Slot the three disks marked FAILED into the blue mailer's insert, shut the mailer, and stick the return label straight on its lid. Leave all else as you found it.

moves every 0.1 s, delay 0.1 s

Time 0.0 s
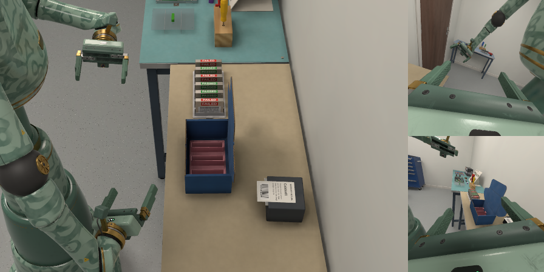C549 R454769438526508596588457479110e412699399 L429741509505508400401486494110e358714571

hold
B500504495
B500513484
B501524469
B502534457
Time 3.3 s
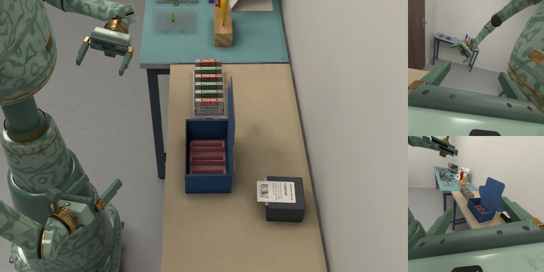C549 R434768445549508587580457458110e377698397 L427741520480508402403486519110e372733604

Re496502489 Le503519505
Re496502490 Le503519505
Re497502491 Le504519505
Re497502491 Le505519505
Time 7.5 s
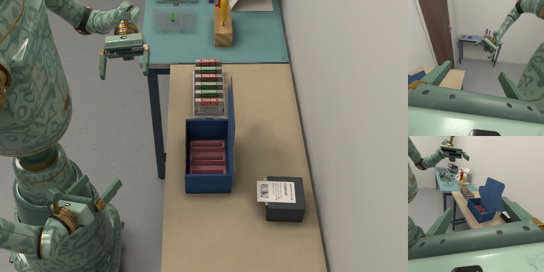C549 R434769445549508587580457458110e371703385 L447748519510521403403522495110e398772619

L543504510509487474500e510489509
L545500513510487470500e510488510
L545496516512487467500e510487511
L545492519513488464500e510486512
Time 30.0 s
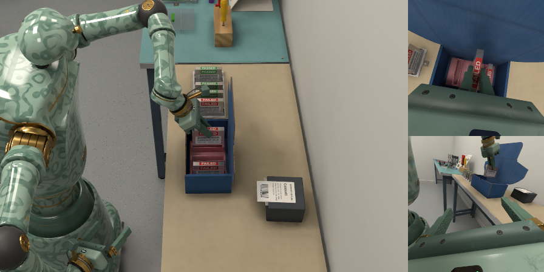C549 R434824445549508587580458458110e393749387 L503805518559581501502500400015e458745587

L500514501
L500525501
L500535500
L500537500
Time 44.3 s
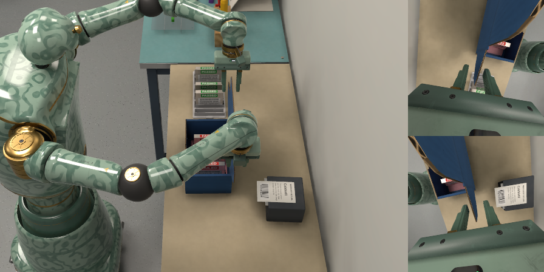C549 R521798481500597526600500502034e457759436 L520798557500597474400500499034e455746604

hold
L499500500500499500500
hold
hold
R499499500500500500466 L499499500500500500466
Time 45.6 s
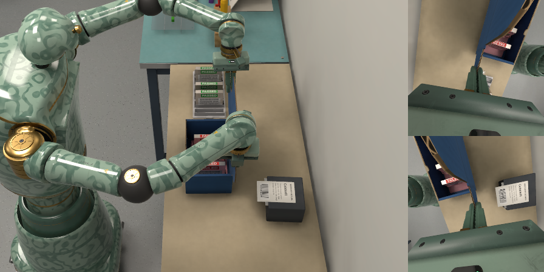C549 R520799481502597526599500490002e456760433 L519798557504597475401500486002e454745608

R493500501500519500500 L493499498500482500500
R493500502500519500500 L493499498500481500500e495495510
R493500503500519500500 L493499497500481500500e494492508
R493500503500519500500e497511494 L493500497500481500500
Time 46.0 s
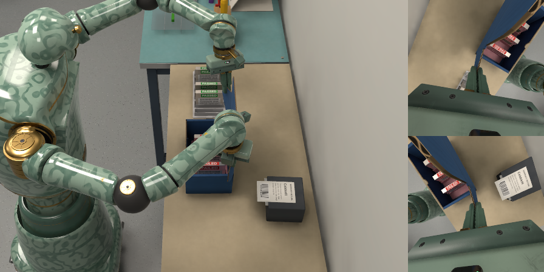C549 R517798482509597524594500465002e454763428 L516798556510597476407501462002e452743613

R493500504500519500500e498509495 L493500496500481501500
R494500504500519500500 L494500496500480501500
R494500504500519500500 L494500496500480501500
R494500505501519500500 L495500495500481500500
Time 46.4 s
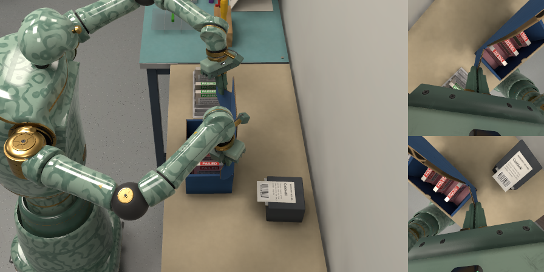C549 R514798483516597520578500437002e453766427 L513798554517596480425500434002e450741614

R495500505501519500500 L495500495501481500500
R495500506500519500500 L495500495501481501500
R496500506500519500500 L496500495500481501500
R496500506500519500500 L496500495500481501500
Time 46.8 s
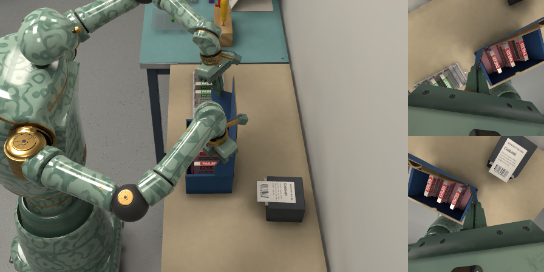C549 R512798485521597515559500419002e454767427 L511798552522596485443500417002e450739613

R496500506500519499500 L497500494501480500500
R496500507500519499500 L497500494501480500500
R496501507501519498500 L496500494500481500500
R496501507501518497500e501498503 L496501494500481498500
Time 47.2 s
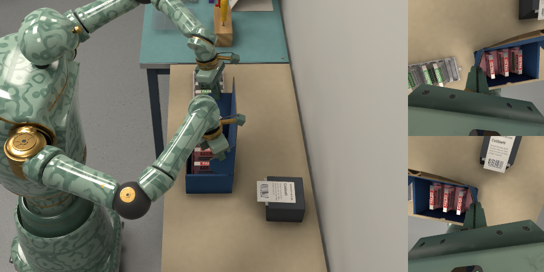C549 R510798488525597508533500406002e455767430 L510798549526596492470500405002e451738610

R495502507501518495500e500494500 L495502494500481496500
R494503507501518494500e499495498 L494503495499482495500
R493504506502516491500e498497496 L493504495499483493500
R492505505502515489500e497496494 L492505496499484490500
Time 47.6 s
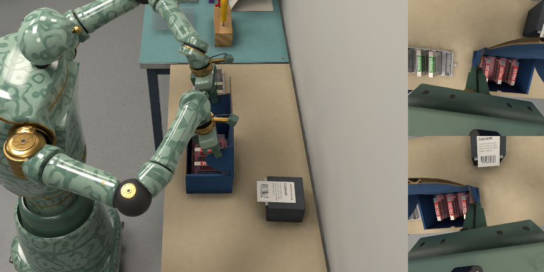C549 R508799491534594502506500400002e454764429 L507799546535594499496500400002e451736607

R490507504502512486500e496495492 L489507497499487488500
R489509502502509484500e494495488 L488509498499491485500
R489511500502505483500e493494488 L488511500500495484500
R489512498501501482500e493493488 L488512501501498483500
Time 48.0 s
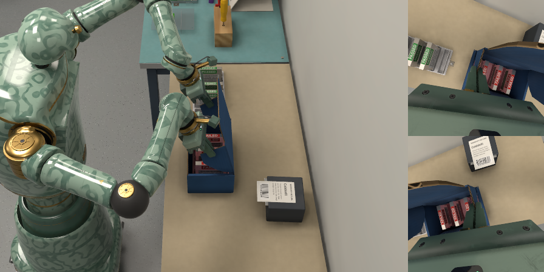C549 R503803493554584498491503400002e452762425 L503802544554584503512496401002e450734608

R491512497499499483500e495489492 L489512502501500485500
R492511498499499486500e497468501 L491511503502502487500
R493509498499498488500e497444514 L492509503502502489500
R493508498498497490500e496432528 L493508502502502491500
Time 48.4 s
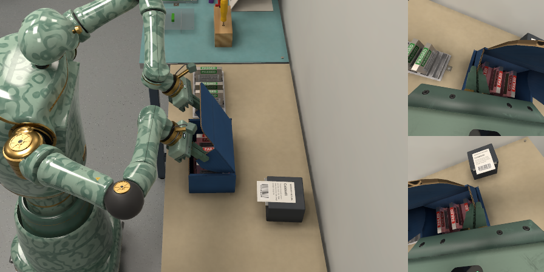C549 R499808493575567500496505400002e450748425 L498808544575566503508495400002e451735605

R495506495498499494500e495441533 L495505501502502495500
Re496467522 L498502501501501499500
R499501496
L499501501500499500500
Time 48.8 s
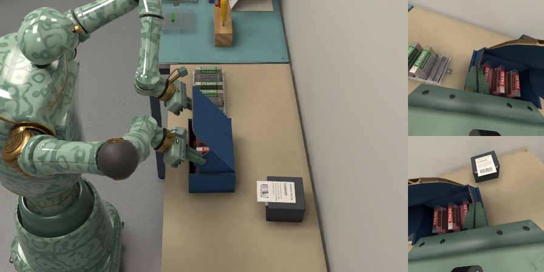C549 R498809493578562501499503400002e449732435 L497809545578562502505497400002e452735604

R499501496500502500500
hold
R500500497 L499500501
L499500501501500501540
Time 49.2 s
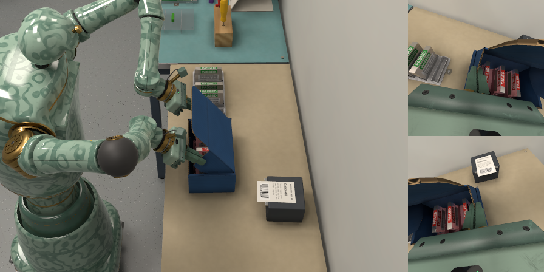C549 R498810493579562501499503400002e449732435 L497809545579562502505497400002e452735604

L498499502503503502540
L498498502505507504540
L498497503508510505540
L498497503510513504540
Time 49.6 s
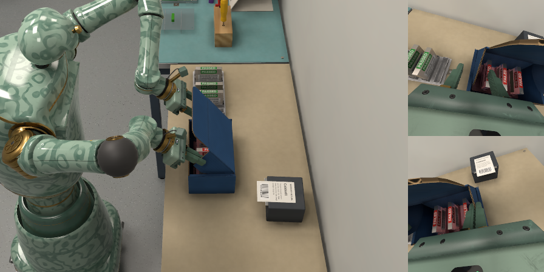C549 R498810492578562500498503400002e449732435 L497808546576565500495505400082e450733607

L497497503510514504522
L497497503510513504500
L498497503511514503500
L498497503511514501500
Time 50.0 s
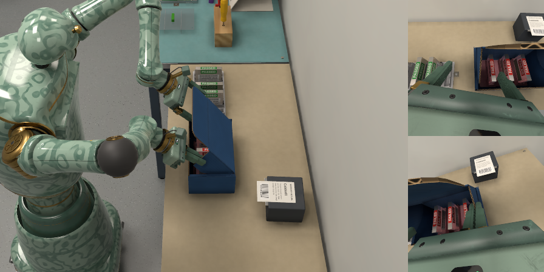C549 R498810492578562500498503400002e449732435 L496808547572569496476519405104e447730610

L498498502510514500500
L499498501510515499500e494491502
L500499501509515498500
L501499500507516497500
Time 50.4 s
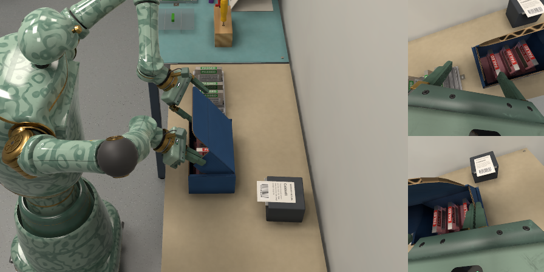C549 R498810492578562500498503400002e449732435 L495807548571569490454535418104e445726611

L501499499506516496500
L501500498505516495500e497506514
L502500498504516494500e498515520
L502501498503516494500e498520524
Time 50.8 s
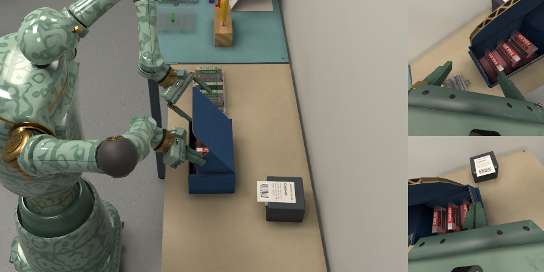C549 R498810492578562500498503400002e449732434 L496807548572566479440545433104e443730618

L502501496502517494500e497528529
L502501494500518495500e496543536
L503501496500517494500e492547536
L503501497499517494500e490533526
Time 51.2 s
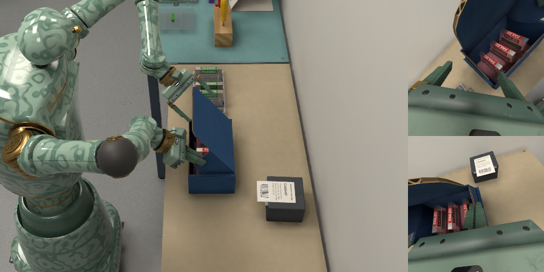C549 R498809492578562500498503400002e449732434 L497807546570560460429553454104e441746632

L502501495498517495500e490523519
L502501494497517496500e491519515
L502502494497518496500e492516513
L502502495496518496500e494511508
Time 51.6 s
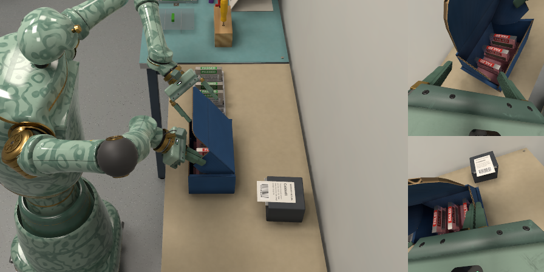C549 R498809492578562500498503400002e449732434 L499808544560554441423557473104e437754638

L501502495496517497500e498502502
L500502494496517498500e503492495
L501502494495517499500
L501500496495516499500
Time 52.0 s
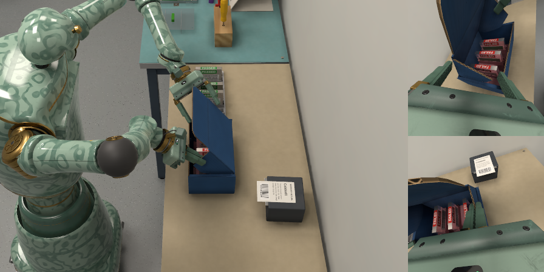C549 R498809492578562500498503400002e449732434 L499809542547549426420559488104e438751637

L500500497497512499500
L500500498499507499500
L500500499499503499500
hold
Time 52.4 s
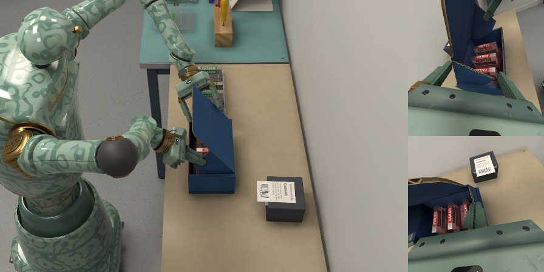C549 R498809492578562500498503400002e449732435 L499810541535545418420560498104e440747633

hold
hold
R500500499500500500514 L499500499500500500475
hold
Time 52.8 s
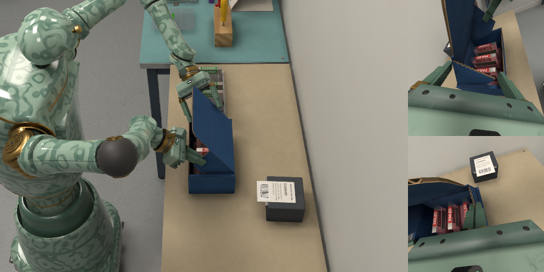C549 R498809492578562500498503400003e449732434 L499810541535544418420560498104e440748634

hold
L499500500
R496496500
R488490500 L499500500501501501495
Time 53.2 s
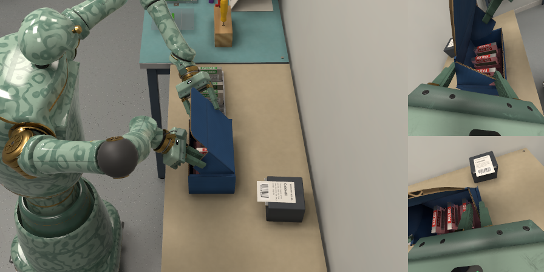C549 R498810492578562500498503400016e449732434 L499810541535544418420560498083e440748634

R480480502501499502500
R475469506502498504500
R473461509503496507500e476476486 L499500500500500500500
R474457511503495509500
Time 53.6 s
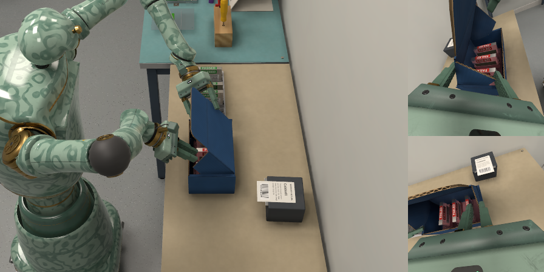C549 R489799494576565503500505400016e441723429 L500810541535545418420560498083e440747633

R479456514504494510500
R486456518504493511500
R499458523504494511500
R516465529504494510500 L499500500
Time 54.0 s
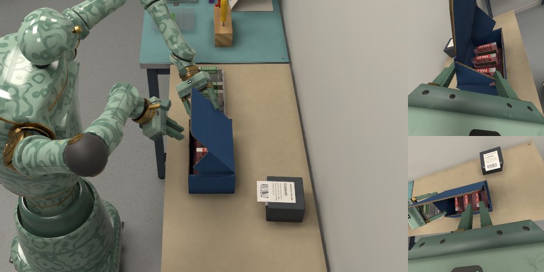C549 R481780500564576513507511401016e434717425 L499810541535544418420560498083e440748634

R528479531504494508500
R532498527503496506500e520507522
R525514520502498504500e519510519
R510526512501499501500e514510512
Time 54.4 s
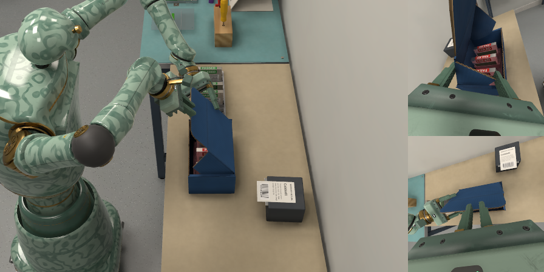C549 R493774512553582521512517402016e441720434 L499810541535545418420560498083e440747634

R495529505501499498500
R484524501501500497500
R482521500500500497500
R484523500500500497500
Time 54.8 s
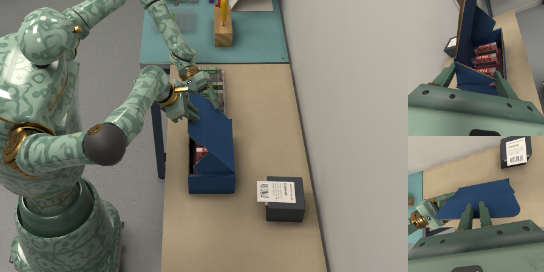C549 R490785515555580522513517402016e443722435 L499810541536544418420560498083e440748634

R489526500500500498500
R495528499500500498500
R501529499500500498500
R505528499500500499500
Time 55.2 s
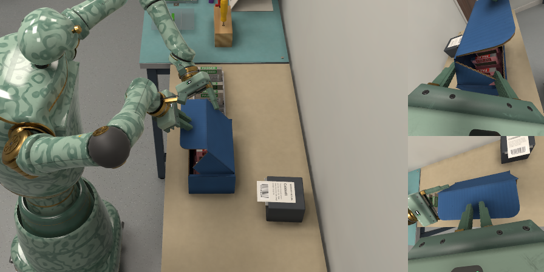C549 R487796515559578522515517403016e447727436 L499810541536544418421561498083e440748634

R509526499
R512522499499501500500e509512507
R511516500e506506507
R506509500
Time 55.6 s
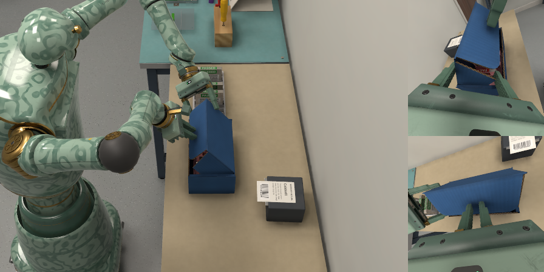C549 R491805515560577522514516402016e451732438 L499810541536544418420560498083e440748634

R502504499
hold
hold
L494498498500501501510
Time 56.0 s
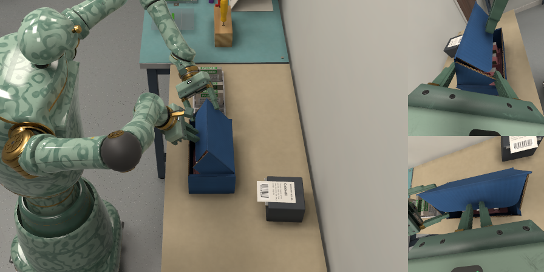C549 R492807515560577522514516402016e451732439 L499810541535544418420560498083e440748634

R500503500 L489496497501501501508
R497507500 L484496497
R494512499 L483498499
R493514500 L482502499501499500500
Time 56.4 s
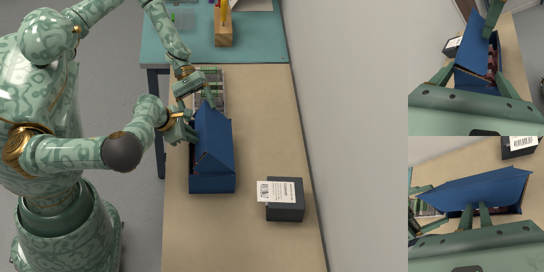C549 R491809515560577521514516402016e452734439 L494809540535545418420559499091e438747636

R493513500 L482505498503498500500
R493513500 L482509497504497500500
R492512499 L483512496505497501500
R489504494 L486514497505498501500e498521506
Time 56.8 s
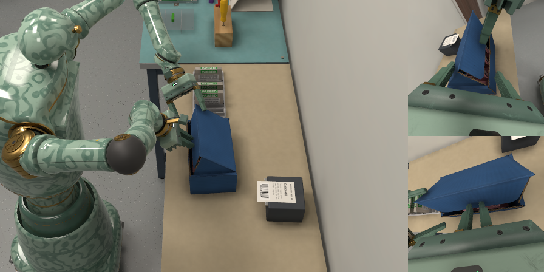C549 R487815515560577521514516402016e453737440 L487812539539550422420560498091e435754640

R486494488499499499500 L488515497505498500500
R488490482495495499500 L488520497505497501500
R493489478491492498500e486482486 L488522498505497500500
R499491476488490498500e485481489 L490522498504498500500e499527501
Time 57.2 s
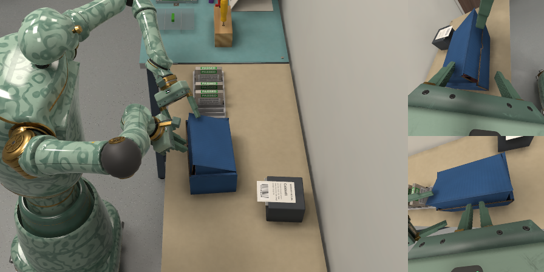C549 R482812507560578520521509403016e449732434 L482820538542555428420560499091e435765642

R503493478487489498500e486483490 L493521498502498501500e498527500
R504494479487489497500e487485492 L495519499501499501500e497523500
R504494478487489497500e487487492 L497515500e496519500
R505494478486489498500e489492489 L498509500e498511500
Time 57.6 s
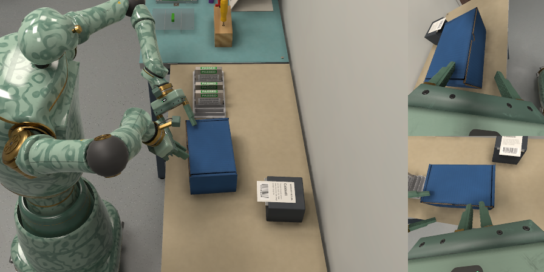C549 R484809496560579514540486409016e443725430 L480828538544557430420560499091e434775642

R506495479486489498500e491498487 L499502501e499502501
R509496481487488497500e493502489 L497492505
R512497483487488497500e495503490 L496481510
R515498485486489497500e499505493 L499468515500499503500
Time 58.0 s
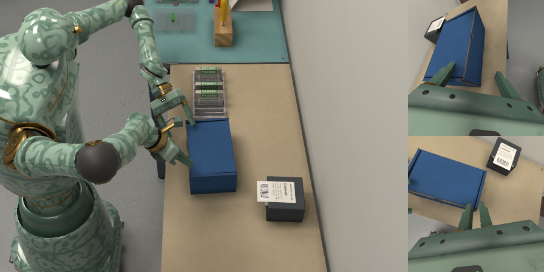C549 R488808489561579510553469421016e439725424 L480824540543557430420560498091e431772644

R519501487486489497500e502507496 L503462517499498507500
R523503490487489497500e505511497 L514470513498495511500
R527505491487489497500e508515498 L524482506498494515500
R530505493487488497500e509513501 L529488502498493517500
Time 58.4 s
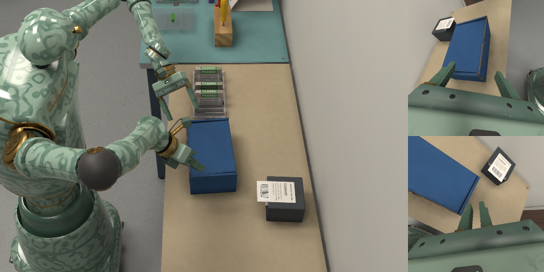C549 R500809484564577504564450442016e442730423 L487811546537563432410543491091e431756644

R530506494487488497500e509508506 L529491501498493517500
R530506495487489497500e510510507 L528492502497493517500
R531506495487489497500e510510508 L528491501497493517500
R531506495487488497500e509510507 L528491500497493516500
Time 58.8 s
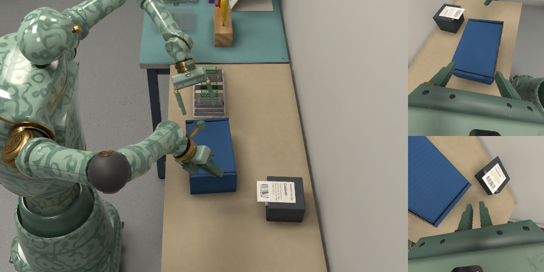C549 R514812481566575500570438465016e446735426 L500808546527569432404517480091e438754638

R531505494487488497500e510515506 L525492500498493515500
R531505495487489497500 L520493500498495512500
R529505495487489497500 L514494500498497509500
R523504497490491497500e508508508 L507497501
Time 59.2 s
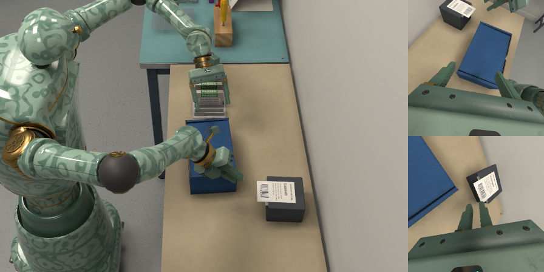C549 R528815479569572497571431491016e450739430 L508805546519571432404500473091e443755632

R516502498493494498500e504511501 L502499501500499501500
R507501499
R502499499499499499500
R499500500 L499500500
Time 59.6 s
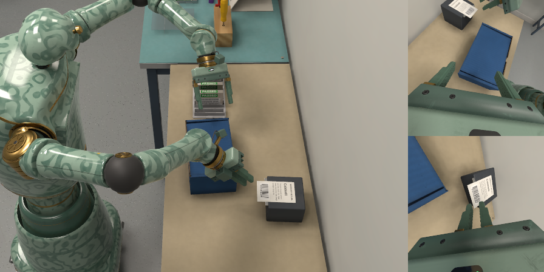C549 R531816478571571497571429497016e452742431 L508805547519571432404500473091e444755631

hold
R500500500500500500512 L500499500500500500460
R505506501 L499499500500500499460
R511514501 L499499500500500499460
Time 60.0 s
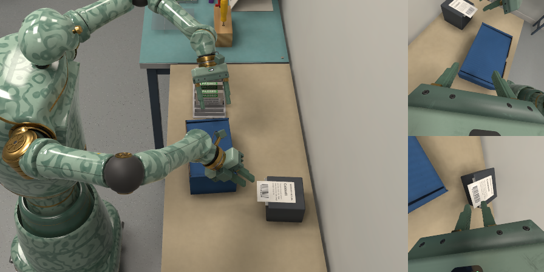C549 R532817478570571497571429497028e452743432 L508805546519571432404500473051e444755632

R516519501 L500500500500500500460
R518521500 L500500500500500500464
R516518500
R512511500
